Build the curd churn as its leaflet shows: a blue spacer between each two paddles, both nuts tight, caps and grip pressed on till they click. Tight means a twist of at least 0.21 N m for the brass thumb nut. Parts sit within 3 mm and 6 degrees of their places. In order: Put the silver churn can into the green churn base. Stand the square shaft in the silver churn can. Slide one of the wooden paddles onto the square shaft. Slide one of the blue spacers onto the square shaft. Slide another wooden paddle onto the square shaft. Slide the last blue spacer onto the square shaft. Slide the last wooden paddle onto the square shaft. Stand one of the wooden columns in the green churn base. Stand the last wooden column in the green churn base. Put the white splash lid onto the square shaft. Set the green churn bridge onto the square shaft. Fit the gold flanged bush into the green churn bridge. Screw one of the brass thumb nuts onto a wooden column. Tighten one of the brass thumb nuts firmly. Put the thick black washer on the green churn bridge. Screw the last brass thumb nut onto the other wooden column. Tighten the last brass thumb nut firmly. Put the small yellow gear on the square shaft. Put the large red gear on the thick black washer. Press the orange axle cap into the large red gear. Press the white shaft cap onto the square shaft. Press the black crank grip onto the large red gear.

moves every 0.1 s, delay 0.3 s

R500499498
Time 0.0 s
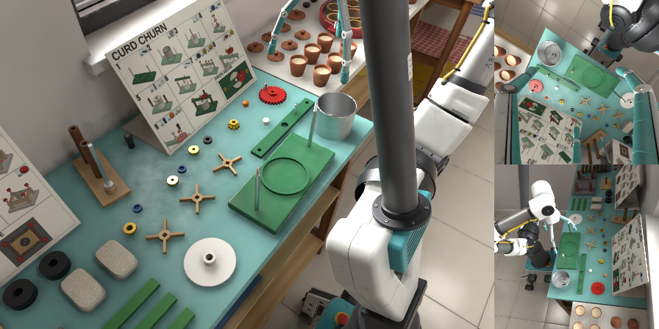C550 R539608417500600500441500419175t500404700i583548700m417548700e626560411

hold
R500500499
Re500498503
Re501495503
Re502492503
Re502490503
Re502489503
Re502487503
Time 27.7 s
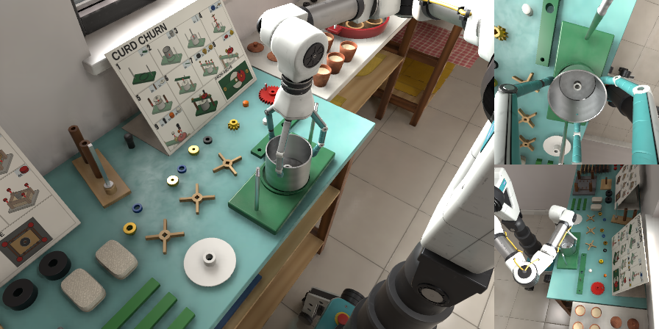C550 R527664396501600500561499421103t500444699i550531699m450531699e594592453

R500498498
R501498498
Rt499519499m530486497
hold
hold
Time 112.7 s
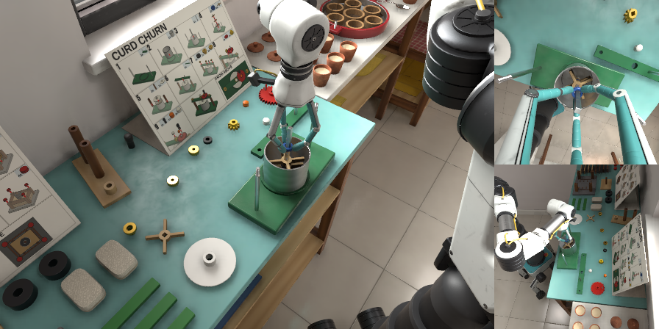C550 R526658396501600500573499568018t500486699i514508699m487507699e592559446

hold
hold
hold
Rt500504499i493495497m506498498
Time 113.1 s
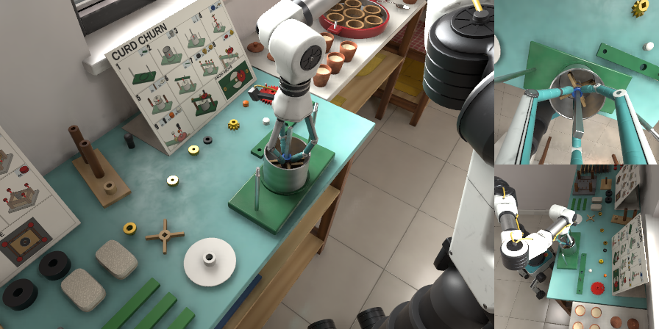C550 R526664396501600500573499568018t500486699i514508699m487507699e590559446

Rt500499500i500500501m500500501
Ri501501500m499500500
Rt500499500i501501500m499501500
Rt500498500i502501500m498501500
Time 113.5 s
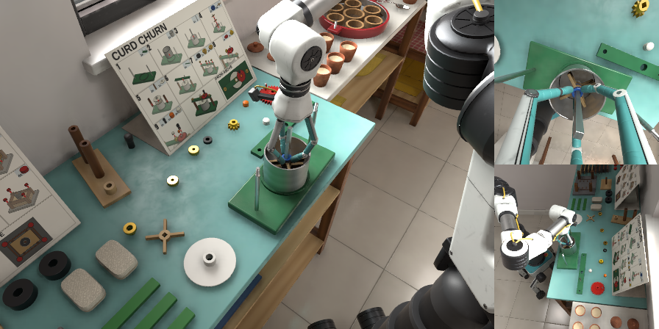C550 R526664396501600500573499568019t500485699i515508699m486508699e590559446

Rt500497500i502501500m498502500
Rt500497500i503502500m498501500
Ri503502500
hold
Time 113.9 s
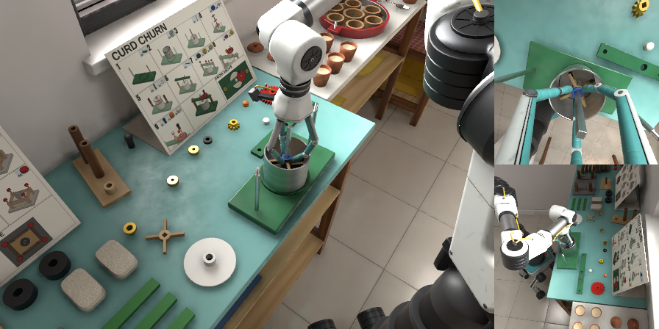C550 R526665396501600500573499568024t500482699i517510699m484509700e590559446

hold
R500492498i499500500
R500479498
R500462498t500498500i499499500m499501500e519496497
R501446499e524497495
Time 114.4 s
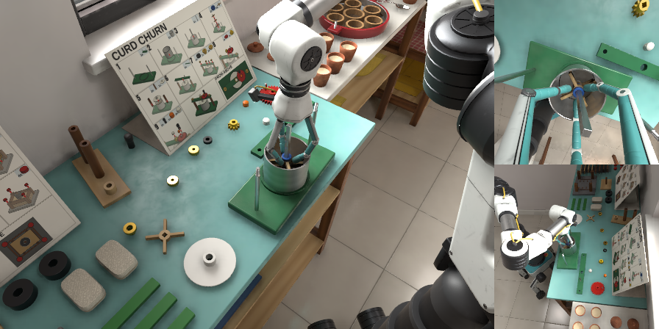C550 R526665396501600500573499568028t500481699i519512699m483510699e590559446

R501438499e524498495
R501438499e520499496
R497447497
R492459493
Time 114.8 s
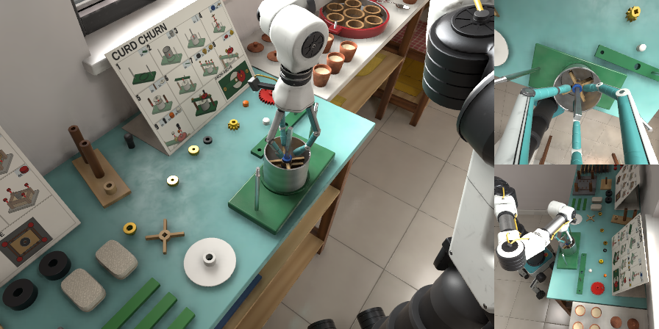C550 R526653395500600500573500568030t500479699i518511699m482510700e596558445

R480473486500498499500t500499500i501500500m499501500
R465486478500497499500
R452498471500496500500t500498500i502501500m498501500
R445509466500496500500t500499500i501501500
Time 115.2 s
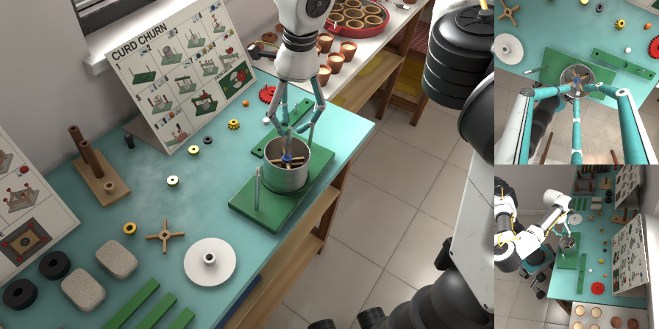C550 R525638395500600500573500568030t500479699i518511699m482510700e598558445

R442518464t500499500i501501500
R443524463500497500500
R444527463500497501500t500499500m499500500
R445530464500496501500i501500500
